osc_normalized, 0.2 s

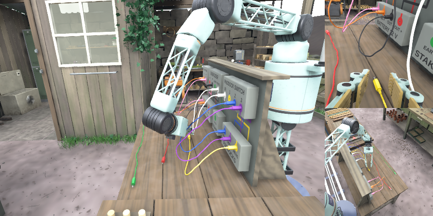R 656 241 65, -41 -76 -50, -88 47 0, 44. Camera 757 1141 494, 2 -95 -32, -100 -1 -4

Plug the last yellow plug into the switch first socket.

[-0.034, -0.043, -0.072, 0.000, 0.000, 0.000, 0.63]
